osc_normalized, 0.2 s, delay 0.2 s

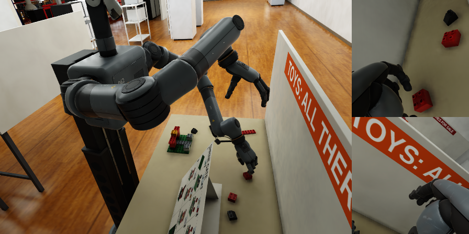R 537 51 1238, 0 0 -100, 100 0 0, 96, tips 17 -13 122, 29 106 123, 6 107 125, -18 107 121. L 566 147 803, 16 11 -98, -72 70 -4, 26, tips 17 -17 107, 27 -75 109, 6 -44 74, -13 -40 66. Base. Camera 590 -631 1606, -36 76 -55, 92 37 -9

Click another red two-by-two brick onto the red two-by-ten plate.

[0.000, 0.000, 0.000, 0.000, 0.000, 0.000, -1.00, 0.000, 0.000, 0.000, 0.000, 0.000, 0.000, 0.000, 0.000, 0.000, 0.000, 0.000, 0.000, 0.027, -0.016, -0.076, 0.000, 0.000, 0.000, 0.46, 0.000, 0.000, 0.000, 0.000, 0.000, 0.000, 0.000, 0.000, 0.000, 0.000, 0.000, 0.000, 0.000, 0.000, 0.000]
